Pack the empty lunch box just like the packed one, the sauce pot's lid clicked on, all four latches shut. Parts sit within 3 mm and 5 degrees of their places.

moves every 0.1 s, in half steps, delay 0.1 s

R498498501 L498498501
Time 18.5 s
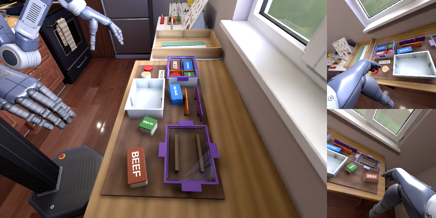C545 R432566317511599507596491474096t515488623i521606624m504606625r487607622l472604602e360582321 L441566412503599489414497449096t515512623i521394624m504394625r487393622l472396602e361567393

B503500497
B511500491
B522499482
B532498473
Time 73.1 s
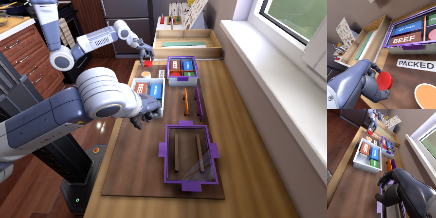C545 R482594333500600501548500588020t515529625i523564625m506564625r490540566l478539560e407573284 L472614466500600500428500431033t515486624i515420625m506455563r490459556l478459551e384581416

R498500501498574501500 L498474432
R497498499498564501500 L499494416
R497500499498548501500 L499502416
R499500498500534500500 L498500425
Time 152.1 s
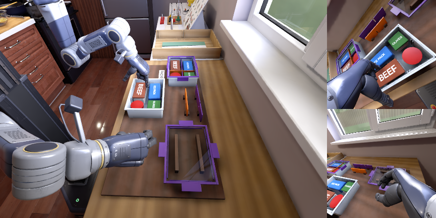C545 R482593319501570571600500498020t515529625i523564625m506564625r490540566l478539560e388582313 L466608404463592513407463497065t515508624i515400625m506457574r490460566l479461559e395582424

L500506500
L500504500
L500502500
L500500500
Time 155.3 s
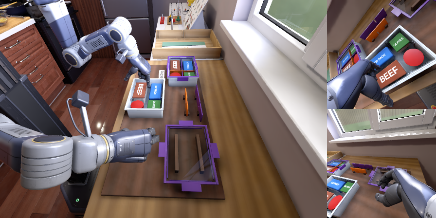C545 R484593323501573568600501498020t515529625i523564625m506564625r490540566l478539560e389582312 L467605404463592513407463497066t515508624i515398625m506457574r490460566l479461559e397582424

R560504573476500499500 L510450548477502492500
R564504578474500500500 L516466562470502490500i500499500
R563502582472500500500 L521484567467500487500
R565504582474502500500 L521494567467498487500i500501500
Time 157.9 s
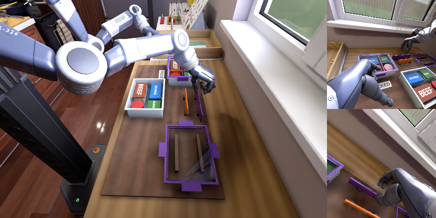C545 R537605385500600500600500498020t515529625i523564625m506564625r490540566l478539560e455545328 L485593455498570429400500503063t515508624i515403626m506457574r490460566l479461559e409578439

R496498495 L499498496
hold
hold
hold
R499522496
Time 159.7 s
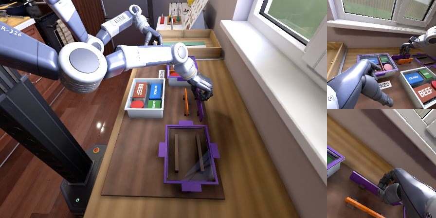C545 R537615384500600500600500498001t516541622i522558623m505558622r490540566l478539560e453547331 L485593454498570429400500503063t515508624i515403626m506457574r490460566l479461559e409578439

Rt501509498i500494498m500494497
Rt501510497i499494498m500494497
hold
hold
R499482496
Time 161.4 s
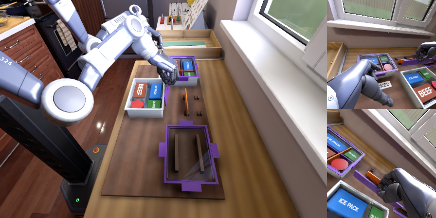C545 R499596389501600501600499498000t516541623i521556623m503555621r490540566l478539560e447558315 L485593454498570429400500503063t515508624i515403626m506457574r490460566l479461559e409578439

R404504513e474526506
R424502509e481518507
R447500506
R473500502
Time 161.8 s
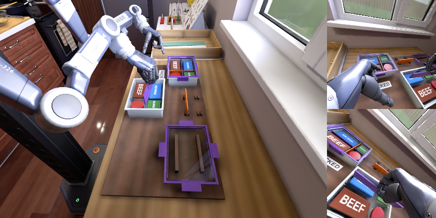C545 R480596391500600500600500498000t516541623i521556623m503555621r490540566l478539560e441564315 L485593454498570429400500503063t515508624i515403626m506457574r490460566l479461559e409578439

R491500499
hold
hold
hold
R497502497503496503500
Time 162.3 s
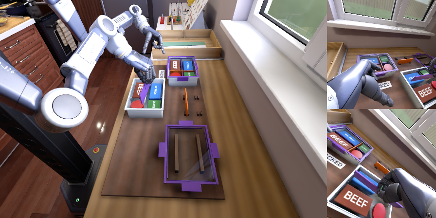C545 R478596391500600500600500498000t516541623i521556623m503555621r490540566l478539560e440564316 L485593454498570429400500503063t515508624i515403626m506457574r490460566l479461559e409578439

R497504497509492505500
R498504494511490506500
R496502495511490506500
R497502497510490504500
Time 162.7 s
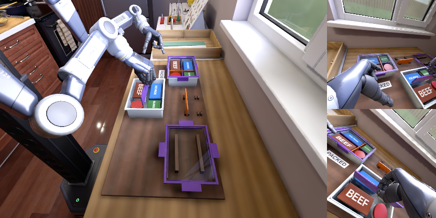C545 R478597391496600506600504504000t516541623i521556623m503555621r490540566l478539560e438566313 L485593454498570429400500503063t515508624i515403626m506457574r490460566l479461559e409578439

R497502497508492503500
R499504496
R497506499
R497510499
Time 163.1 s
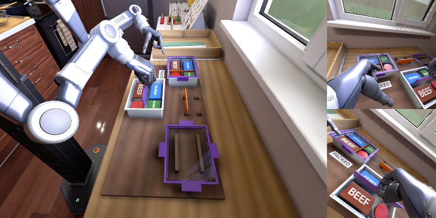C545 R478598391493599510599506509000t516541623i521556623m503555621r490540566l478539560e436567310 L485593454498570429400500503063t515508624i515403626m506457574r490460566l479461559e409578439

R497510497
R498506494
R500504494
R499506496
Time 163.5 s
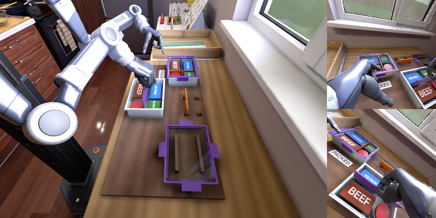C545 R478600391493599510599506509000t516541623i521556623m503555621r490540566l478539560e435568309 L485593454498570429400500503063t515508624i515403626m506457574r490460566l479461559e409578439

R497508499498500501500
R498510501496500500500
R498514501496500500500
R498516501496500500500
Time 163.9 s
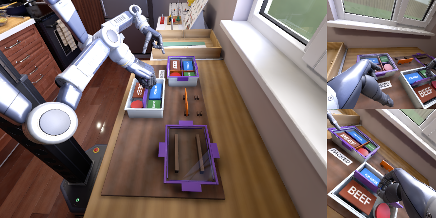C545 R478603391493599508599506509000t516541623i521556623m503555621r490540566l478539560e435568310 L485593454498570429400500503063t515508624i515403626m506457574r490460566l479461559e409578439

R498514501496500500500
hold
R497500499
hold
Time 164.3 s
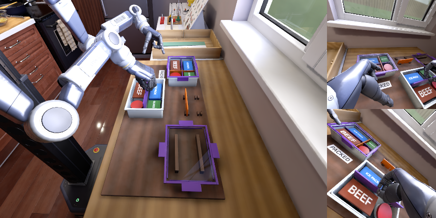C545 R478605391493600506599506508000t516541623i521556623m503555621r490540566l478539560e435568311 L485593454498570429400500503063t515508624i515403626m506457574r490460566l479461559e409578439

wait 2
R499512498
R499524498e499500496
R499526496
R497522497
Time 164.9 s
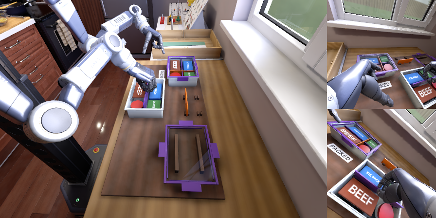C545 R478609391493600506599507508000t516541623i521556623m503555621r490540566l478539560e434569310 L485593454498570429400500503063t515508624i515403626m506457574r490460566l479461559e409578439

R497512499
hold
R497498499
hold
Rt501507497i500496498m500497498
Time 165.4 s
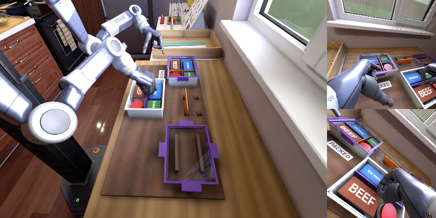C545 R478611391493600506599506508000t516541623i521556623m503555621r490540566l478539560e434569310 L485593454498570429400500503063t515508624i515403626m506457574r490460566l479461559e409578439

Rt500503499i500499499m500499499
R499494498t500499500i500501500m500501500
R499474498t500498500i500502500m500502500
R503452497t500497500i500503500m500503500
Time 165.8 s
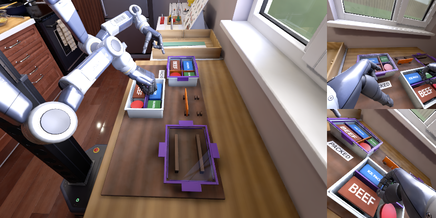C545 R478610391493600506599507508002t516540623i521558623m503556621r490540566l478539560e434569310 L485593454498570429400500503063t515508624i515403626m506457574r490460566l479461559e409578439

R522444491499502498500t500497500m500503500
R545450484499504498500t500493501i500503501m501503502
R567470479497504497500t499493501i501502502m502503503e534472499
R583490475497506497500t499494501i502502502m502504503e534472499
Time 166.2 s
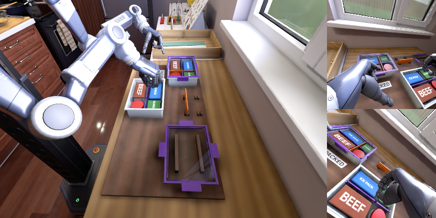C545 R485599389494600505600505507010t516535624i521561624m504560622r490540566l478539560e438566311 L485593454498570429400500503063t515508624i515403626m506457574r490460566l479461559e409578439

R587496474497506497500t499496500i502502501e530474501
R587498474498506494500m501503501e527474502
R587498474498506494500m501502501
R585498475496506495500i500501500
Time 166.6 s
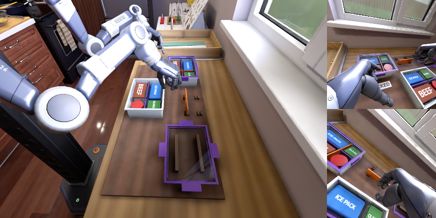C545 R505599384497600502600503502018t515530624i523563625m506563625r490540566l478539560e445560311 L485593454498570429400500503063t515508624i515403626m506457574r490460566l479461559e409578439

R577506478498506494500
R565514480499504496500
R542522485499502496500
R517526493
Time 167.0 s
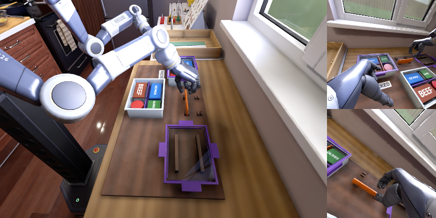C545 R522601380499600500600501498019t515530624i523564625m506564625r490540566l478539560e450554314 L485593454498570429400500503063t515508624i515403626m506457574r490460566l479461559e409578439

R500518496
hold
R497500497500502500500
hold
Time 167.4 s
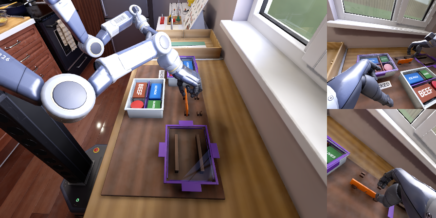C545 R523605379500600500600500498019t515530624i523564625m506564625r490540566l478539560e450555315 L485593454498570429400500503063t515508624i515403626m506457574r490460566l479461559e409578439

hold
R497522499
R498542501500498500500e498504505
R498546501e498502505
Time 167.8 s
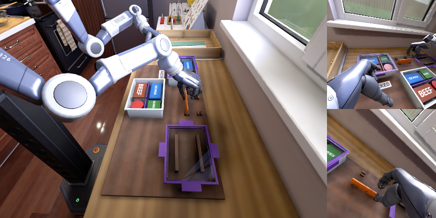C545 R523608379500600500600500498019t515530624i523564625m506564625r490540566l478539560e449555315 L485593454498570429400500503063t515508624i515403626m506457574r490460566l479461559e409578439

R499534498
R497520497
hold
hold
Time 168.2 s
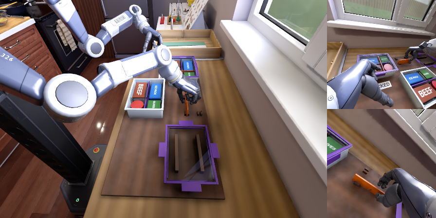C545 R523615379500600500600500498019t515530624i523564625m506564625r490540566l478539560e449556316 L485593454498570429400500503063t515508624i515403626m506457574r490460566l479461559e409578439

hold
Rt500506500i498495498m499494497
Rt501509499i498494498
Rt501509498i499494498m499494497
Rt502510498i500494498m499494497
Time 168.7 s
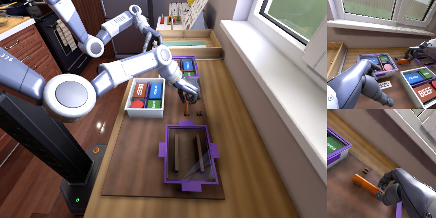C545 R523615379500600500600500498008t516536624i522559623m505559623r490540566l478539560e449556316 L485593454498570429400500503063t515508624i515403626m506457574r490460566l479461559e409578439

Rt501509498i500494498m499494497
Rt501508498i499494498m499494497
Rt501510497i499494498m500494497
Rt501511497
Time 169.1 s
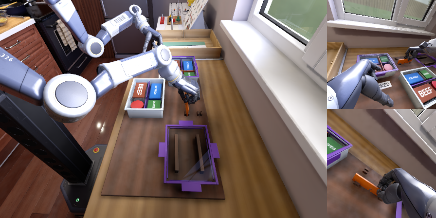C545 R523615379500600500600500498000t516540623i521555622m504555621r490540566l478539560e449556316 L485593454498570429400500503063t515508624i515403626m506457574r490460566l479461559e409578439

Rt501511496
hold
hold
R499482498
R497462499
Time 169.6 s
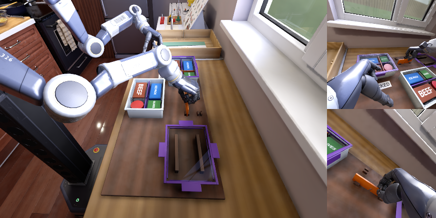C545 R523615379500600500600500498000t516541623i521555622m504555621r490540566l478539560e449556316 L485593454498570429400500503063t515508624i515403626m506457574r490460566l479461559e409578439

R497440499
R495424498500502500500
R487428499500510500500
R476444499500520500500
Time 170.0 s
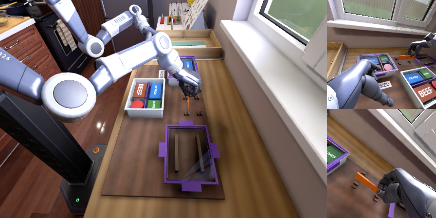C545 R523603379500600500600500498000t516541623i521556623m504554620r490540566l478539560e450554315 L485593454498570429400500503063t515508624i515403626m506457574r490460566l479461559e409578439

R464470502500530500500
R458492504500536500500e500500522
R457500505500536500500
R458500502500538500500
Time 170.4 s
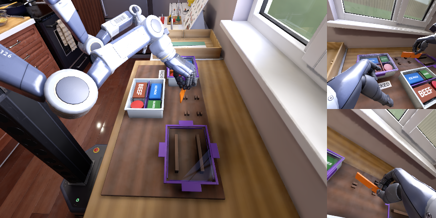C545 R516595380500600500597500477000t516541623i521556623m504554620r490540566l478539560e451554317 L485593454498570429400500503063t515508624i515403626m506457574r490460566l479461559e409578439

R455502501500538500500
R458500502500536500500
R458498502500536500500
R458500502500536500500
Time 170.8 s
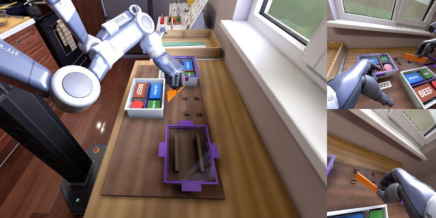C545 R507596381501600500587500450000t516541623i521556623m504554620r490540566l478539560e449555323 L485593454498570429400500503063t515508624i515403626m506457574r490460566l479461559e409578439

R458502502500538500500
R458500502501538502500
R456500503501536502500
R458500502498534501500e496494527
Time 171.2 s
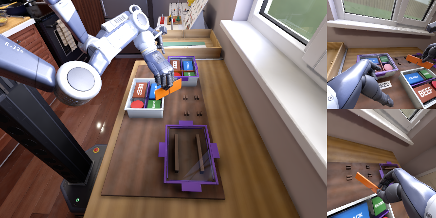C545 R497596382500600501566500425000t516541623i521556623m504554620r490540566l478539560e446556332 L485593454498570429400500503063t515508624i515403626m506457574r490460566l479461559e409578439

R468498502500526500500
R478496504502518499500e511482511
R481498506503514501500e543450494
R485500495498514501500e549440489
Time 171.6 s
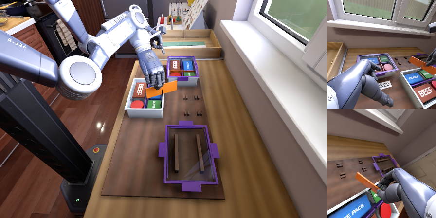C545 R491596383501600501552500415000t516541623i521556623m504554620r490540566l478539560e447554334 L485593454498570429400500503063t515508624i515403626m506457574r490460566l479461559e409578439

R484502491498516501500e529458497
R473500498501524502500e525454507
R461498500501532502500e527444513
R458498502500536500500e522446517
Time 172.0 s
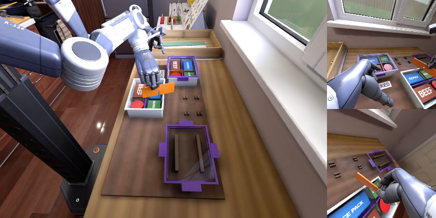C545 R486596383500600500536500407000t516541623i521556623m504554620r490540566l478539560e456540334 L485593454498570429400500503063t515508624i515403626m506457574r490460566l479461559e409578439

R458498502500538500500e515456520
R460498501501536502500e509466518
R464500502501532502500e505476513
R470500501500526500500e502484510
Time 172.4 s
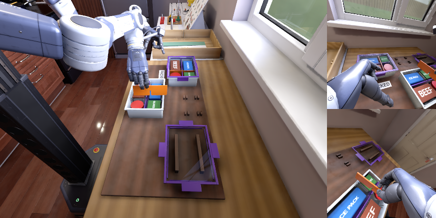C545 R478596383500600500512500401000t516541623i521556623m504554620r490540566l478539560e458534337 L485593454498570429400500503063t515508624i515403626m506457574r490460566l479461559e409578439

R477498501500518500500e500490504
R487498499e500496504
R495500498501502502500
hold
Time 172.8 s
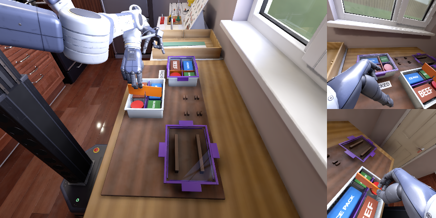C545 R473596384501600499498499400000t516541623i521556623m504554620r490540566l478539560e459531339 L485593454498570429400500503063t515508624i515403626m506457574r490460566l479461559e409578439

R499498498
hold
hold
hold
Li501495499m500500503
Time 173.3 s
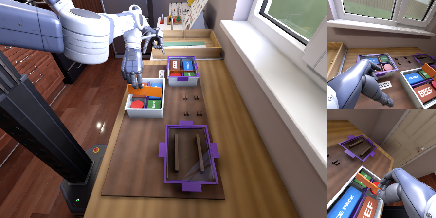C545 R473596384500600500498500400000t516541623i521556623m504554620r490540566l478539560e459531339 L485593454498570429400500503063t515508624i515403626m506457574r490460566l479461559e409578439

Lt500501499i503494498m499497519
Lt500503499i506493498m498476541
Lt500504499i507494499m500453545
Lm501442530
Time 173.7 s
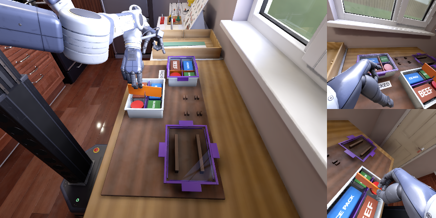C545 R473596384500600500498500400000t516541623i521556623m504554620r490540566l478539560e459531339 L485593454498570429400500503072t515510623i520400626m505447606r490460566l479461559e409578439

Lm502464511
Lm501479501
hold
R497500497501500497500
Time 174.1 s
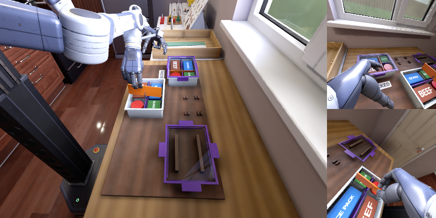C545 R473596384500600500498500400000t516541623i521556623m504554620r490540566l478539560e459531339 L485593454498570429400500503096t515512623i523395624m506397626r490460566l479461559e409578439

R497500497504498494500
R495502498505494491500
R495504498506492489500
R494504496508490488500
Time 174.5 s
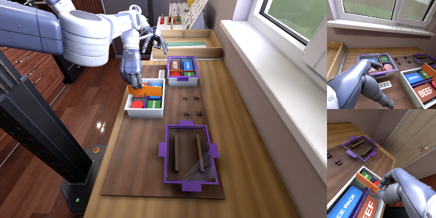C545 R473597384505600503501503400000t516541623i521556623m504554620r490540566l478539560e459532337 L485593454498570429400500503096t515512623i523395624m506394626r490460566l479461559e409578439

R494504496509492490500
R495502498506494493500e497518486
R497504499
R497506499501500497500
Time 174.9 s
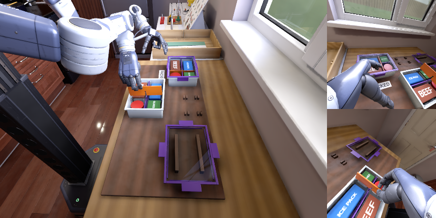C545 R473598384511599508507508401000t516541623i521556623m504554620r490540566l478539560e459534333 L485593454498570429400500503096t515512623i523395624m506394626r490460566l479461559e409578439

R497508499
R497510497
R497508497
R495506498
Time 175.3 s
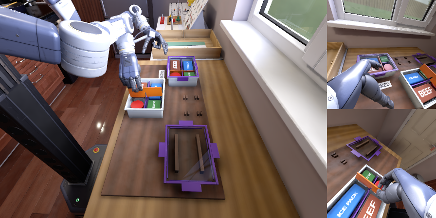C545 R472600384512599509507508401000t516541623i521556623m504554620r490540566l478539560e459536333 L485593454498570429400500503096t515512623i523395624m506394626r490460566l479461559e409578439

R495506498501500502500
R497506499
R501508497500500504500
R503512497500500506500
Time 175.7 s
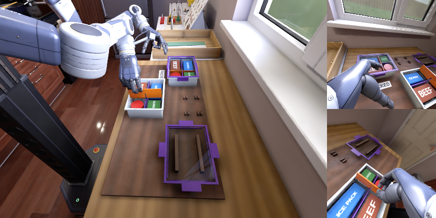C545 R472602384510599509506508401000t516541623i521556623m504554620r490540566l478539560e458537333 L485593454498570429400500503096t515512623i523395624m506394626r490460566l479461559e409578439

R504514499500500506500
R502514499500500506500
R499508498
hold
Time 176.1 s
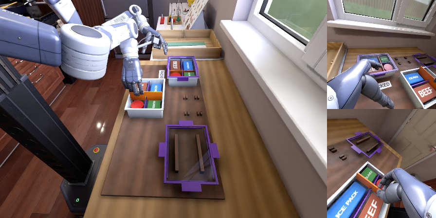C545 R473605384505599509506508401000t516541623i521556623m504554620r490540566l478539560e458538334 L485593454498570429400500503096t515512623i523395624m506394626r490460566l479461559e409578439

hold
hold
hold
R497510499
R497524499
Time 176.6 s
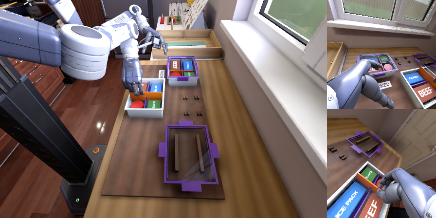C545 R473605384505599509506508401000t516541623i521556623m504554620r490540566l478539560e458538333 L485593454498570429400500503096t515512623i523395624m506394626r490460566l479461559e409578439

R499526498
R499522498
R497512499
hold
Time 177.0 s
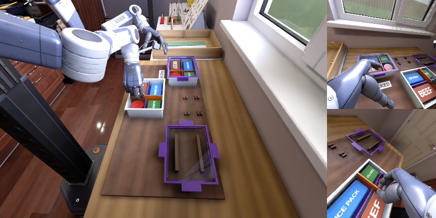C545 R473610384505599509506508401000t516541623i521556623m504554620r490540566l478539560e456540334 L485593454498570429400500503096t515512623i523395624m506394626r490460566l479461559e409578439

R499500498
hold
hold
hold
hold
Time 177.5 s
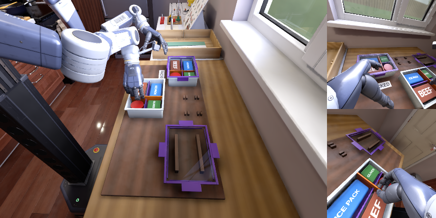C545 R473611384505599509506508401000t516541623i521556623m504554620r490540566l478539560e456540335 L485593454498570429400500503096t515512623i523395624m506394626r490460566l479461559e409578439

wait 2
Rt500505498i500497499m500498499
Rt500501500i500499500m500499500
Rt500499500i500502500m500502500
Rt500498500i500503500m500503500
Rt500497500i500504500m500504500
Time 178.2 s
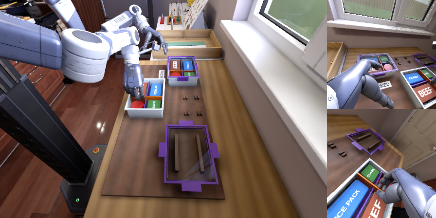C545 R473611384505599509506508401002t516539624i521557623m504555621r490540566l478539560e456540334 L485593454498570429400500503096t515512623i523395624m506394626r490460566l479461559e409578439

Rt500488500i500510501m500510502
Rt499479501i501520503m501520504
Rt499473501i502527503m501528504
Rt499474501i502526502m501527503
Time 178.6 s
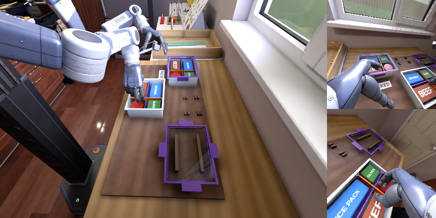C545 R473611384505599509506508401032t515524624i522572625m505571624r490540566l478539560e456540334 L485593454498570429400500503096t515512623i523395624m506394626r490460566l479461559e409578439

Ri501515500m501516501
hold
Ri501502499
R499484498
